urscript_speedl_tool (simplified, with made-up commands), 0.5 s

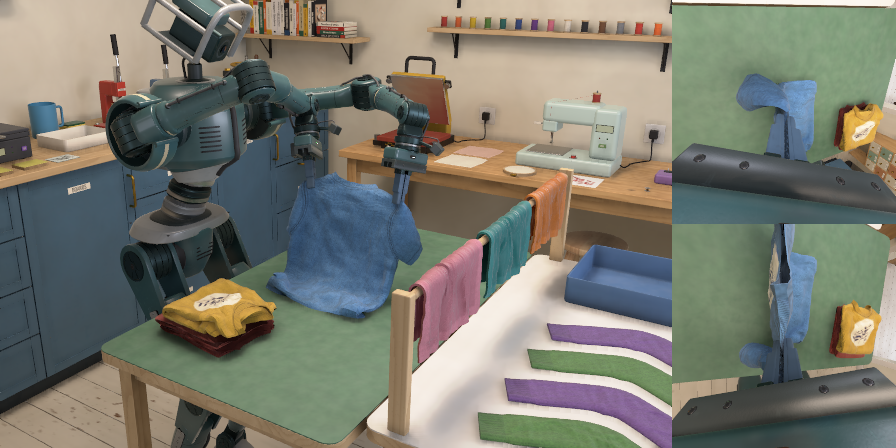R -63 504 1750, 9 90 -43, -24 -40 -89, 3. L 155 504 1615, -16 95 -27, -77 -29 -57, 2. Base. Camera 1534, 0 33 94, 100 0 0

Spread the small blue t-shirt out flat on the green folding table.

right: speedl(in_tool([0.001, -0.001, 0.000, 0.00, 0.00, 0.00]), a=5)
right: rq_move(254)
left: speedl(in_tool([0.000, -0.001, 0.001, 0.00, 0.00, 0.00]), a=5)
left: rq_move(254)
set_base([0.000, 0.000, 0.000])
